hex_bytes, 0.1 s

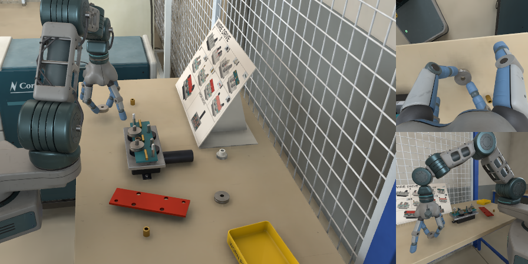R -273 728 1251, 0 100 -1, 62 1 79, 34, tips 0 -25 157, 97 0 156, 0 27 157, -97 0 156. Base. Camera 773, 3 54 84, 100 -6 0

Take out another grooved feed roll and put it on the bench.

80C80284C7F57FB80AE1C800800800800800800800800800800800800800800800
